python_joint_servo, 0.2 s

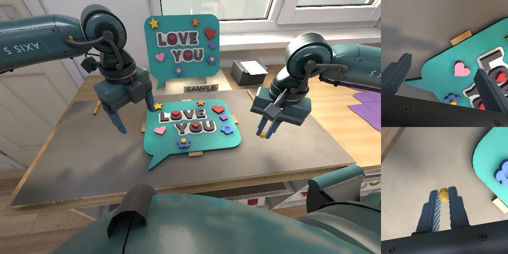R joints 108 80 -101 135 -83 93 98, 308 -297 68, 0 0 -100, 68 73 -1, 13. L joints 102 21 -92 98 -78 90 -66, 429 34 103, 0 -1 -100, 61 -79 1, 90. Torso joints 265. Base. Head -16 48. Camera 105 -22 391, 64 -19 -74, -28 -96 0
right.servo_j([1.887, 1.392, -1.763, 2.357, -1.445, 1.621, 1.714])
right.gripper.move(0.013)
left.servo_j([1.787, 0.370, -1.608, 1.707, -1.365, 1.576, -1.153])
left.gripper.move(0.090)
torso.move(0.265)
base.move(0.000, 0.000, 0.000)
head.move(-0.286, 0.837)

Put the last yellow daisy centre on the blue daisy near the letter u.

right.servo_j([1.893, 1.196, -1.797, 2.257, -1.431, 1.553, 1.785])
right.gripper.move(0.009)
left.servo_j([1.806, 0.549, -1.598, 1.775, -1.352, 1.626, -1.258])
left.gripper.move(0.110)
